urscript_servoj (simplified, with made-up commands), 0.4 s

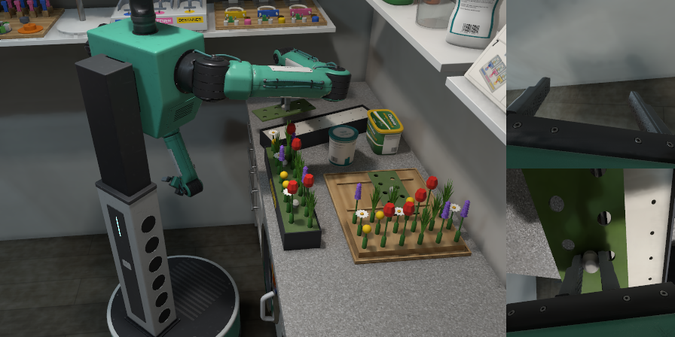R joints 78 38 -90 101 79 -86 90, 578 -172 1040, -1 -3 -100, -46 -89 3, 22. L joints 33 4 -137 46 -140 90 -50, 330 286 586, 24 86 -44, 59 -49 -64, 110. Torso joints 798. Base. Camera -894 -1175 1939, 65 52 -56, 62 -79 -2
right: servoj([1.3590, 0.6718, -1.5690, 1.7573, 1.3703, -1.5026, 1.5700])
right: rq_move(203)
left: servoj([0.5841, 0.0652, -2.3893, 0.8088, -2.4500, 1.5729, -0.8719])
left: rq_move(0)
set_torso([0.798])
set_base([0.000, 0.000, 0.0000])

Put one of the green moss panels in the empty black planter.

right: servoj([1.3678, 0.7799, -1.6200, 1.8538, 1.3093, -1.5778, 1.5635])
right: rq_move(255)
left: servoj([0.5823, 0.0639, -2.3893, 0.8038, -2.4500, 1.5703, -0.8737])
set_base([0.000, 0.000, -0.0005])
